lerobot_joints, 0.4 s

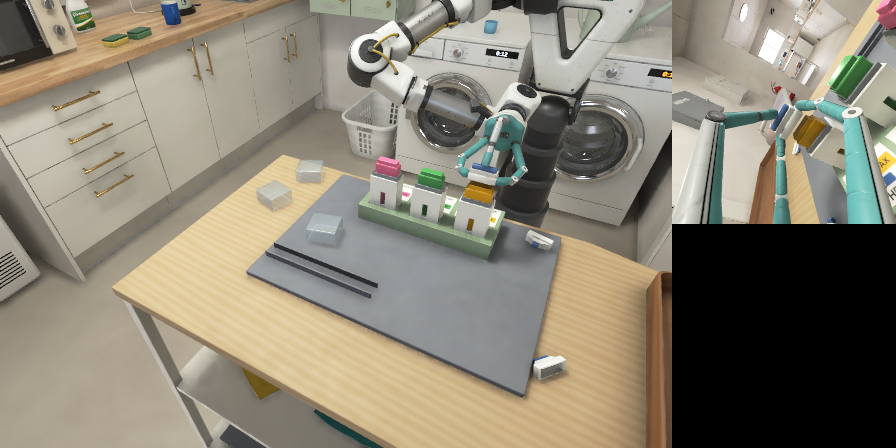R joints 71 33 -121 130 -35 -103 -70, 546 -23 187, 100 8 -5, -6 2 -100, 38, tips 0 -17 196, 28 9 198, -28 10 198. Torso joints 357. Base. Camera 1221 122 601, -63 -45 -64, -56 83 -3
{"j1.pos": 71.2, "j2.pos": 32.8, "j3.pos": -121.1, "j4.pos": 130.0, "j5.pos": -35.3, "j6.pos": -102.9, "j7.pos": -69.8, "grip.pos": 22, "thumb_x.pos": 0.0, "thumb_y.pos": -16.6, "thumb_z.pos": 195.5, "index_x.pos": 28.4, "index_y.pos": 9.2, "index_z.pos": 198.2, "middle_x.pos": -28.2, "middle_y.pos": 10.0, "middle_z.pos": 198.5, "t1.pos": 357.3, "forward.pos": 0.0, "left.pos": 0.0, "turn_left.pos": 0.0}

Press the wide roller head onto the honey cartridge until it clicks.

{"j1.pos": 70.4, "j2.pos": 33.0, "j3.pos": -121.0, "j4.pos": 129.3, "j5.pos": -36.1, "j6.pos": -102.3, "j7.pos": -69.7, "grip.pos": 13, "thumb_x.pos": 0.0, "thumb_y.pos": -11.5, "thumb_z.pos": 194.4, "index_x.pos": -2.6, "index_y.pos": 3.0, "index_z.pos": 189.1, "middle_x.pos": 2.6, "middle_y.pos": 3.4, "middle_z.pos": 189.4, "t1.pos": 357.3, "forward.pos": 0.0, "left.pos": -0.1, "turn_left.pos": 0.0}
